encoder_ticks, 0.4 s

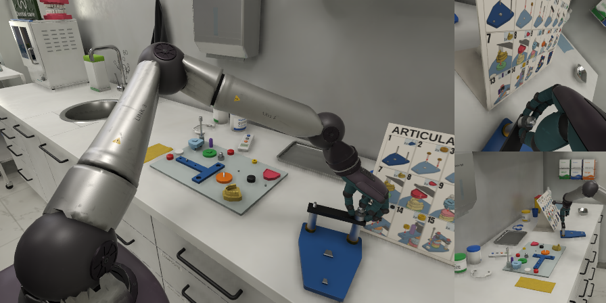R joints -23 60 -67 90 46 34 20, 586 -247 108, -1 1 -100, 39 -92 -1, 19, tips 17 31 124, 24 65 125, 6 64 124, -10 42 56, -22 42 51. Torso joints 680. Base. Camera -3 -321 549, 68 56 -48, 63 -78 -1
1785,2735,1288,3076,2573,2440,2271,19,17,31,124,24,65,125,6,64,124,-10,42,56,-22,42,51,680,0,0,2048

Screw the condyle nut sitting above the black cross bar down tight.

1841,2950,1111,2782,2510,2958,2953,4,19,41,121,23,59,123,6,60,123,-10,43,56,-22,42,51,680,0,0,2048
